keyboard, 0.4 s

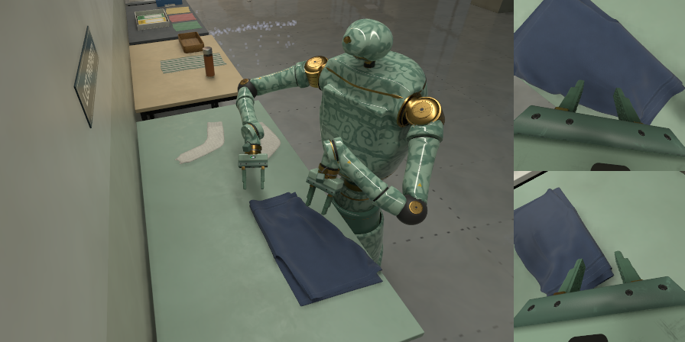R -41 861 982, 0 69 -72, -100 0 0, 55. L 177 845 849, -25 92 -28, -73 1 68, 55. Base. Camera 1791, -2 63 78, 100 3 0

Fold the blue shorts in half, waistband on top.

R> d1 f5 s2 L> a42 f3 w39 k5 j5
